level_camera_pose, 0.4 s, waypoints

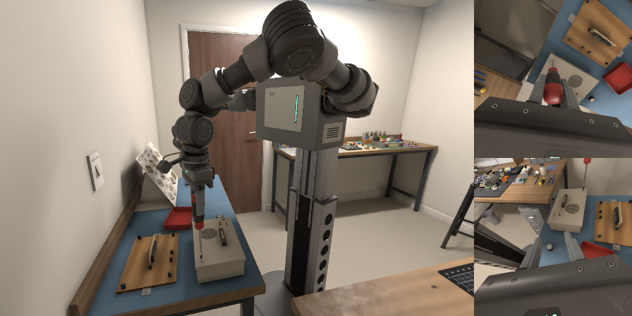R -161 317 870, 51 54 -67, -80 1 -60, 44. L -106 279 511, -1 100 0, -49 0 87, 29. Base. Camera 518, 0 27 96, 100 0 0
R460579468551554433420501440044 L474570378499600500451500587029 B500500500

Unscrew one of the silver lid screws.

L474570378499600501549500587000
